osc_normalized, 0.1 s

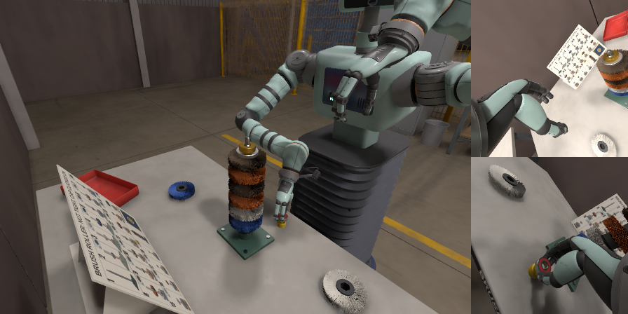R 414 35 41, 0 0 -100, 94 35 0, 22, tips 12 23 104, 20 58 105, 6 56 105. L 487 227 447, 0 0 -100, -99 17 0, 52, tips 13 -7 105, 20 -72 105, 5 -72 105. Base. Camera 922 442 585, -54 -70 -46, -79 61 0

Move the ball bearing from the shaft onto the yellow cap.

[-0.004, 0.002, -0.015, 0.000, 0.000, 0.000, 0.82, -0.007, -0.068, 0.025, 0.006, 0.044, 0.013, 0.001, 0.026, 0.009, 0.000, 0.000, 0.000, 0.000, 0.000, 0.000, -0.31, 0.000, 0.000, 0.000, 0.000, 0.000, 0.000, 0.000, 0.000, 0.000, 0.000, 0.000, 0.000]
